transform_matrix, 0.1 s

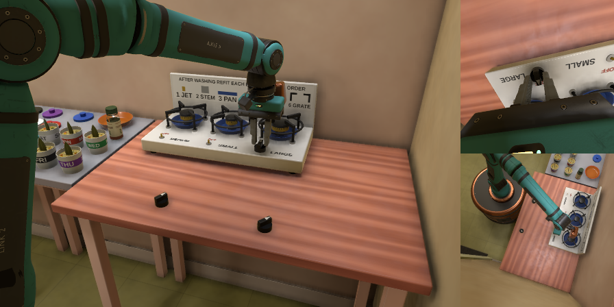R 766 -70 84, 0 0 -100, -36 93 0, 23. Camera 45 -569 522, 67 56 -48, 63 -77 -2
matrix: -0.934 -0.356 -0.003 0.766 -0.356 0.934 -0.001 -0.070 0.003 0.000 -1.000 0.084; gripper: 0.023

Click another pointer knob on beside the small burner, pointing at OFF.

matrix: -0.952 -0.307 -0.004 0.747 -0.307 0.952 0.000 -0.084 0.004 0.001 -1.000 0.099
